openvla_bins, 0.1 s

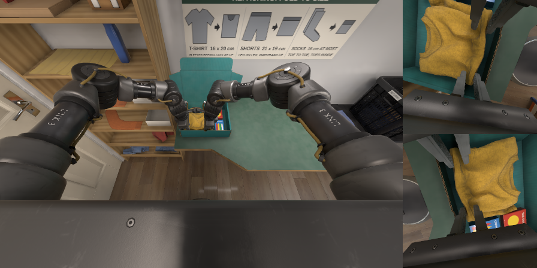R 26 -47 793, -14 38 91, 0 -92 39, 19. L -80 -47 794, 14 38 91, 0 92 -39, 19. Base. Head 0 57. Camera 713, 0 -54 -84

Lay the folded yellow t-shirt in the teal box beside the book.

128 124 124 129 128 128 43 128 124 124 129 128 128 44 128 128 128 128 128
